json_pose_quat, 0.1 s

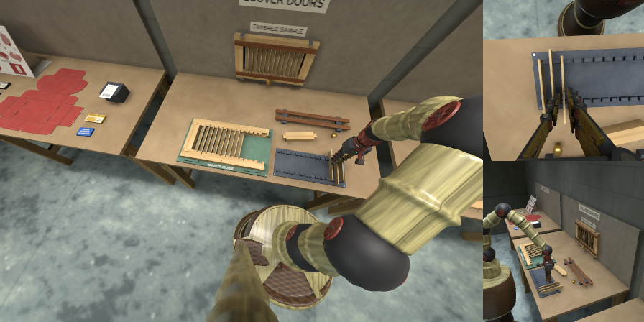R 461 -225 80, 0 1 -100, 0 100 1, 16. Base. Head 11 66. Camera 35 199 847, 40 8 -91, 19 -98 0
{"arm": {"position": [0.461, -0.225, 0.080], "rotation": [0.000, 0.000, 1.000, 0.007], "gripper": 0.016}, "base": [0.000, 0.000, 0.000], "head": [0.187, 1.150]}

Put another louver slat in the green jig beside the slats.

{"arm": {"position": [0.462, -0.227, 0.071], "rotation": [-0.001, 0.000, 1.000, 0.000]}}
